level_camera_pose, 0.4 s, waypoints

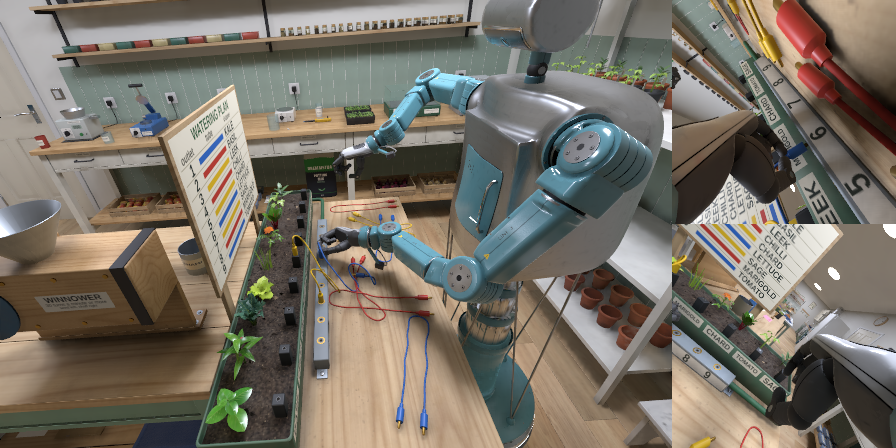R -1 476 1050, -36 93 -1, -93 -36 -3, 12, tips 17 28 106, 18 66 108, 6 44 74. L -93 578 770, -92 20 -34, 35 1 -94, 0, tips 16 -39 106, 19 -55 109, 7 -44 64. Base. Camera 652, -4 54 84, 100 7 0
R500619512464593499407464497012t500500500i500500500m500500500 L477645443408520466535501406000t500500500i500500500m500500500 B500500500

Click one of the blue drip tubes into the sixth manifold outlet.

Rt500499501 L477650441409521465536500407000t504481487i505520485m500499499
